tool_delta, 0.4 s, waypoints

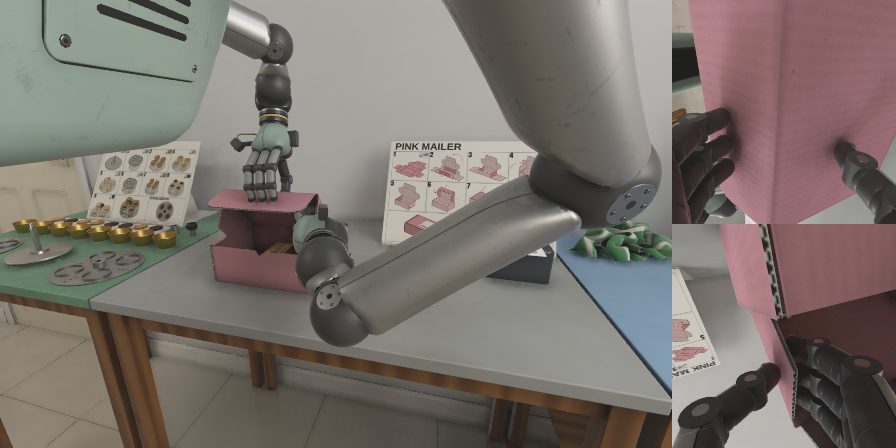R -39 203 633, -9 6 99, -99 -10 -8, 5, tips 0 -12 145, 23 9 147, 0 11 147, -23 11 148. L -130 157 673, 0 93 -37, 28 35 89, 79, tips 0 49 145, 23 -49 146, 0 -48 147, -23 -48 147. Base. Camera 1121, -1 31 95, 100 2 0

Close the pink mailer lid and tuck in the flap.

R500500500500500500520t500490500i500511500m500510500r500514498 L500500501500500500501t500500500i500504501m500499500r500500500 B500500500
